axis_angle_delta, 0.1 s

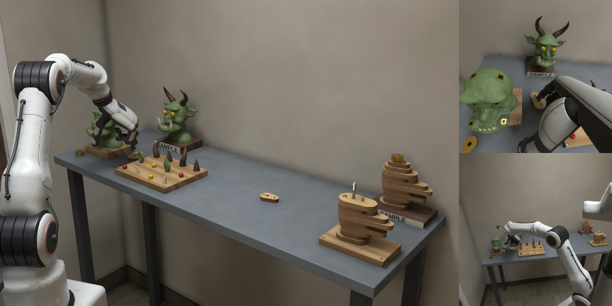R 771 197 930, 9 38 -92, 66 -72 -23, 77, tips 21 1 177, 21 137 178, 9 62 105, -14 58 93, -30 56 84. Base. Camera -713 -725 1513, 89 30 -35, 31 -95 -1

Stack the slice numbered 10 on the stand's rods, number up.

position: 0.3 -0.9 2.4; rotation: -0.37 0.07 0.93 9.2; gripper: 6.4; thumb: 0.0 1.0 0.0; index: 0.0 -1.1 0.0; middle: 0.0 0.0 -0.1; ring: 0.0 0.0 0.0; little: 0.0 0.0 0.0
base: 0.0 0.0 0.0
